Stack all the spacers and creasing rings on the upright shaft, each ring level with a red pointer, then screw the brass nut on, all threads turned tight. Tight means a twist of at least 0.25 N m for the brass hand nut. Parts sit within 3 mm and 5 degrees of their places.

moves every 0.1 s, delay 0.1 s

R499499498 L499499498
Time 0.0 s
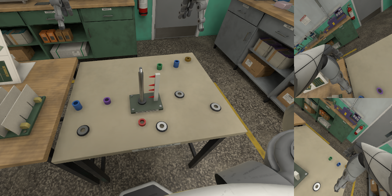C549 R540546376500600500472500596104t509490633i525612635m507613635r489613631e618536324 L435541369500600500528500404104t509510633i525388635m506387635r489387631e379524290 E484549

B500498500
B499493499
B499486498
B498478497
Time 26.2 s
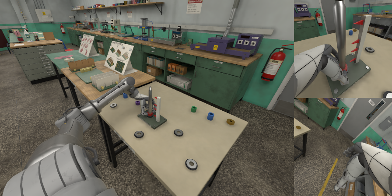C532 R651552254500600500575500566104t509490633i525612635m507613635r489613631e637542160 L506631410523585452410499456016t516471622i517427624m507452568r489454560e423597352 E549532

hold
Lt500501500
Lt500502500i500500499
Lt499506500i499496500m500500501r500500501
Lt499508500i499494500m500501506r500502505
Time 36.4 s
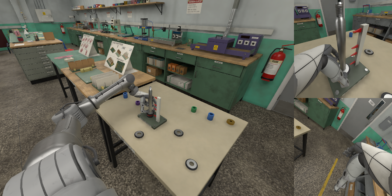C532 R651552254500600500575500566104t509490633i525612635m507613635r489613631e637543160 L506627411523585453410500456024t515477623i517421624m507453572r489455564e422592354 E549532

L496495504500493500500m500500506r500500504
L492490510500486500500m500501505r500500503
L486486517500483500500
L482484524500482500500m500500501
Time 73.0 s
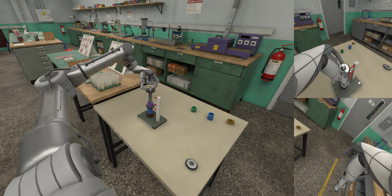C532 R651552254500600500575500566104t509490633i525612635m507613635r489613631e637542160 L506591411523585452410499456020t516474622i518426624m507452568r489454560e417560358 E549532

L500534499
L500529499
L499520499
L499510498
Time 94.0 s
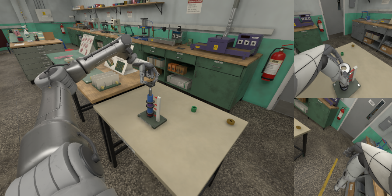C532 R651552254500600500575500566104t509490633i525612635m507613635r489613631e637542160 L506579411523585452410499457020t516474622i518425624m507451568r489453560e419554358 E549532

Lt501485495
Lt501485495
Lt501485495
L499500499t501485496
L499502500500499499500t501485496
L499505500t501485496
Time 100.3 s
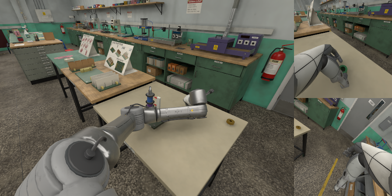C532 R650552253500600500575500566104t509490633i525612635m507613635r489613631e637542160 L581630428548585523544500410025t515479622i517420624m507453580r489457571e484598362 E549532

L499507499t500498500i500502500
L499504499t501495500i501505500
L499502500
Lt501495500i501505500
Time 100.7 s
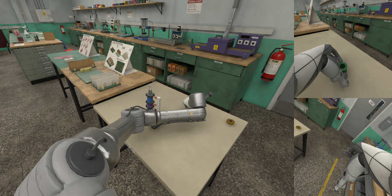C532 R650552253500600500575500566104t509490633i525612635m507613635r489613631e637542160 L581634428548585524544500410023t515477622i517422624m507453580r489457571e485600361 E549532

Lt501495500i501505500
L499499499t501495500i500505500
Lt500498499i500503499
Lt501493498i501507497m500500498r500500498
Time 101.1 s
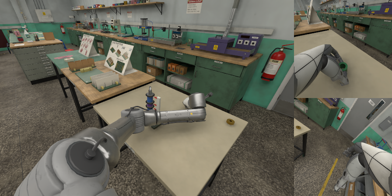C532 R650552253500600500575500566104t509490633i525612635m507613635r489613631e637542160 L581635428548585524544500410016t516472623i518426624m507453580r489457571e484600361 E549532

Lt501488496i502512495m500500496r500500497
Lt501487496r500500497
L499496499t501487497i502513496m500500497r500500497
L499492499500501500500t501487497m500500497r500500497
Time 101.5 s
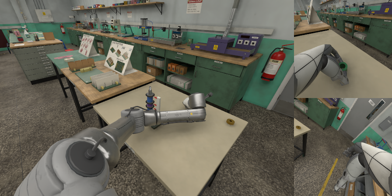C532 R650552253500600500575500566104t509490633i525612635m507613635r489613631e637542160 L580635428548585524544500410015t516471622i518428623m507453576r489457568e484600361 E549532

L499483500500505500500t501487497m500500497r500500497
L498475501500510500500t501487497m500500497r500499497e489485509
L495464500500514500500t501487497i502513495m500500497r500499497e481478512
L491455500499517500500t501487497m500500497r500499497
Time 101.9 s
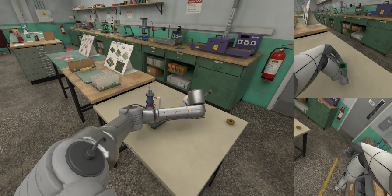C532 R650552253500600500575500566104t509490633i525612635m507613635r489613631e637542160 L581628428549585520537500407015t516471622i518428624m507453573r489456565e481597363 E549532

L489448499499518500500t500487497m500500497r500499497
L487447498500518500500t500487496m500499497
L485446498500519500500t500487496r500499499e474468510
L484447498499519500500t500487496m500499499r500498499e475464509
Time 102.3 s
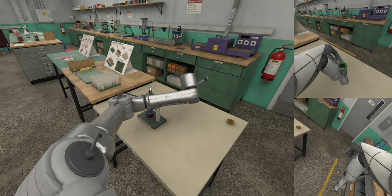C532 R650552253500600500575500566104t509490633i525612635m507613635r489613631e637542160 L577608427552585507513501401015t516471622i518428624m507453569r489455561e471586368 E549532

L483446497499518500500t500487497m500499499
L481447497500518500500t500487497
L475452495500519500500t500487497
L467458494499518499500t500487496
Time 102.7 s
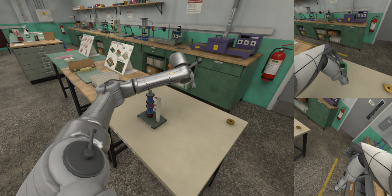C532 R650552253500600500575500566104t509490633i525612635m507613635r489613631e637542160 L569584425552585491482501402015t516471622i518428624m507451568r489453560e457568371 E549532

L458470492499518499500t500487496
L452482490499519500500t500487496
L448494489499519501500t500487497
L448500489499518500500t500488497
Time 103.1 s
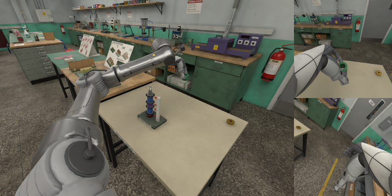C532 R650552253500600500575500566104t509490633i525612635m507613635r489613631e637542160 L553574422548585479460500409015t516471622i518428624m507451567r489453560e443561369 E549532

L447504489499518500500t500488497
L447505488500518500500t500487496
L447505488500518500500t500487496
L449504489499519501500t500487497e477487486
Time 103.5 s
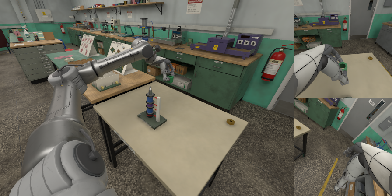C532 R651552254500600500575500566104t509490633i525612635m507613635r489613631e637542160 L531575416541585467437501422015t516471622i518428624m507451567r489453560e424554362 E549532

L454503490499519501500t500488497
L461502491499519501500t500488497
L472502493499519501500t500487496
L481502495499518500500t500487496
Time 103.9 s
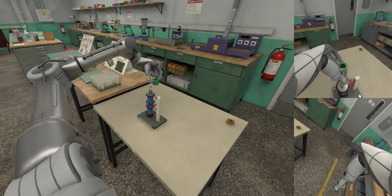C532 R651552254500600500575500566104t509490633i525612635m507613635r489613631e638542160 L511577412529585457417501444015t516471622i518428624m507451567r489453560e416551357 E549532

L490502497499511500500t500487497
L496500498499504501500t500488497
L499499498499501501500t500488497
Lt500487496
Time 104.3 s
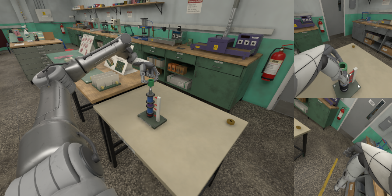C532 R651552254500600500575500566104t509490633i525612635m507613635r489613631e637542160 L507578411524585453410500456015t516471622i518428624m507451567r489453560e418553358 E549532

Lt500487496
L498501498t500487497
L497503498t500488497
L498507498t500488497
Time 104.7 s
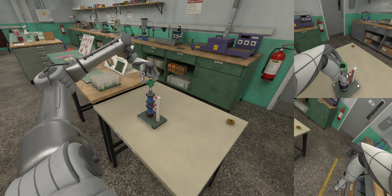C532 R651552254500600500575500566104t509490633i525612635m507613635r489613631e637542160 L507578411523585452410500456015t516471622i518428624m507451567r489453560e418554358 E549532

L499511498t500487497
L499516498t500487497
L500518499t500487497
L500519499t500487496
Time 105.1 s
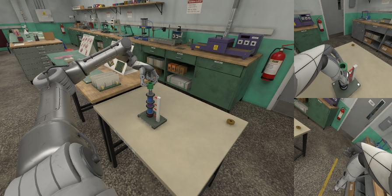C532 R651552254500600500575500566104t509490633i525612635m507613635r489613631e637542160 L506584411523585452410500456015t516471623i518428624m507451567r489453560e417556358 E549532

L500516498t500487496
L499510498t500487496
L499505498t500490497i502510496
L499502498t500497499i501504499
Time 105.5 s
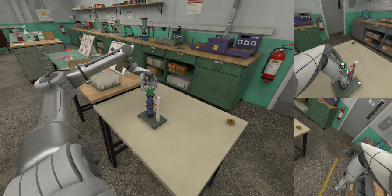C532 R651552254500600500575500566104t509490633i525612635m507613635r489613631e637542160 L506590411523585452410500456015t516471622i518428624m507451567r489453560e417559357 E549532

L499501499t500501500i500499500
hold
Lt500501500
Lt500501500i500499500
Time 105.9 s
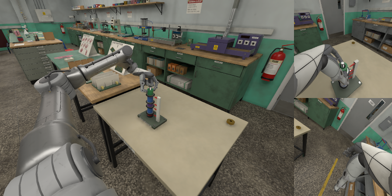C532 R651552254500600500575500566104t509490633i525612635m507613635r489613631e637542160 L506591411523585452410500456018t516473622i518426624m507451567r489453560e417559358 E549532

Lt499503500i499498500
L500499498t499506500i499494499m500501504r500502503
L500499498t499505500m500501506r500503507
Li500497500m500501506r500503507
L498495502i500499500m500500507r500502507
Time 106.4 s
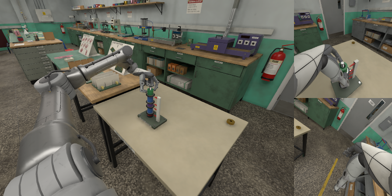C532 R651552254500600500575500566104t509490633i525612635m507613635r489613631e637542160 L506591410523585452410500456025t515478622i517421623m507452571r489455563e417559357 E549532

L496490507t499504501i499496501m500500506r500501505
L495483516t498507504i499493504m500500505
L495478528t498509507i500490508
L504480534t497511510i500490510m500500502
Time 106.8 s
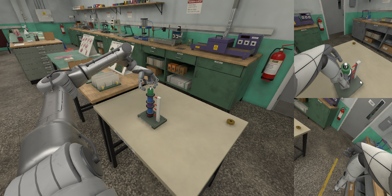C532 R651552254500600500575500566104t509490633i525612635m507613635r489613631e638542160 L505587415523585452410500456031t514482624i516416625m507453579r489457571e420559359 E549532

L520488534t498511507i501491507
L535497522t498511504i500490504
L545505504t498508501i500490501
L549510490502500501500t498511500i500489500
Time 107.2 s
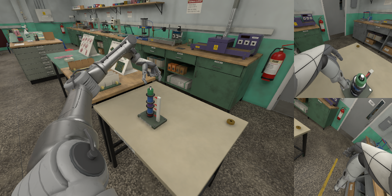C532 R651552254500600500575500566104t509490633i525612635m507613635r489613631e637542160 L515583428523584451410500456054t511497634i516401635m507453580r489457571e442563368 E549532

L550512484503500501500t498510500i500490499e517510503
L550514482504499502500t498509499i500492499
L550514482506499502500
L550514482507500502500
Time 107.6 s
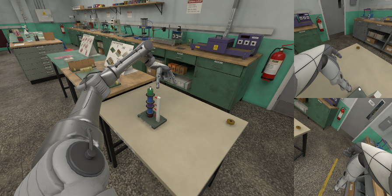C532 R651552253500600500575500566104t509490633i525612635m507613635r489613631e637542160 L533588423521586454410499456071t509508634i516389634m507453580r489457571e447566370 E549532

L550514482507500503500
L550514481507500503500
L549514481507500502500
L549513481507500502500
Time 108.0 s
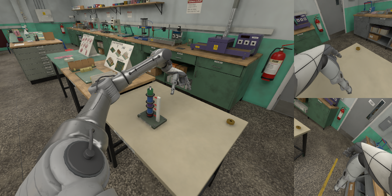C532 R651552253500600500575500566104t509490633i525612635m507613635r489613631e637542160 L554595417517591462410498457073t509510633i516388634m507453580r489457571e457570371 E549532

L549514481507499502500
L549514482507499502500
L550514482507500503500
L550514481508500503500
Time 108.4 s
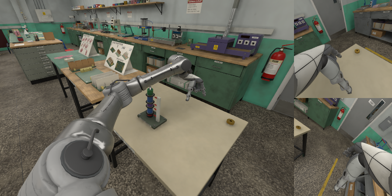C532 R650552253500600500575500566104t509490633i525612635m507613635r489613631e637542160 L577602409512595472410499456073t509510633i516388634m507453580r489457571e476575371 E549532

L550514481508500502500
L549515482507500502500
L549515482507500503500
L548517482507500503500e548501486
